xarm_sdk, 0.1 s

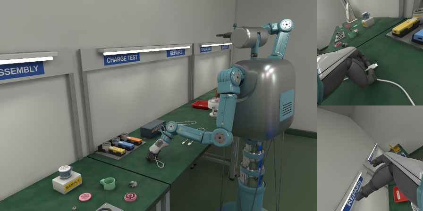R 465 -281 682, 99 15 4, 15 -99 0, 96, tips 15 -12 123, 21 106 124, 4 106 125. L 340 534 -5, 34 6 -94, 17 -98 0, 1, tips 18 -35 105, 18 -59 107, 6 -43 68. Base. Camera -622 1307 656, 73 -63 -26, -66 -75 -2
right.set_servo_cartesian([464.9, -280.8, 682.1, -2.6, -87.8, -168.9])
right.set_gripper_position(850)
right.move_thumb(15.0, -12.0, 123.1)
right.move_index(21.2, 105.6, 124.3)
right.move_middle(4.0, 106.3, 125.3)
left.set_servo_cartesian([339.9, 533.5, -5.1, -179.9, -20.2, 10.0])
left.set_gripper_position(7)
left.move_thumb(18.0, -35.2, 105.0)
left.move_index(18.4, -58.7, 106.8)
left.move_middle(6.3, -43.3, 67.7)
base.move(0.0, 0.0, 0.0)

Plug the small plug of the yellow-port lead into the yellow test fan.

right.set_servo_cartesian([465.3, -280.3, 682.0, -2.1, -87.8, -169.4])
left.set_servo_cartesian([339.8, 533.3, -6.9, -180.1, -20.0, 10.1])
left.set_gripper_position(0)
left.move_thumb(18.0, -38.7, 103.5)
left.move_index(18.9, -54.7, 105.3)
left.move_middle(6.3, -43.3, 67.1)
